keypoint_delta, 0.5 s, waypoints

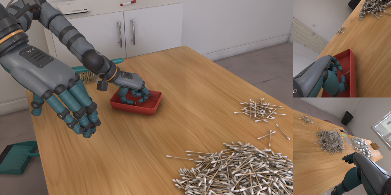R -149 280 365, 0 100 0, 95 0 -31, 96, tips 15 -12 123, 21 106 124, 4 106 125, -13 107 122, -28 104 102. L -41 516 741, 10 98 15, -98 12 -15, 6, tips 17 -32 107, 18 -62 108, 6 -44 68, -10 -41 61, -22 -41 54. Camera 524, -1 55 83, 100 1 0

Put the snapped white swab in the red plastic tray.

R500500500500500500500500500 L500484500495501500504499501t500500499i500499500m500500505r500500504l500501504
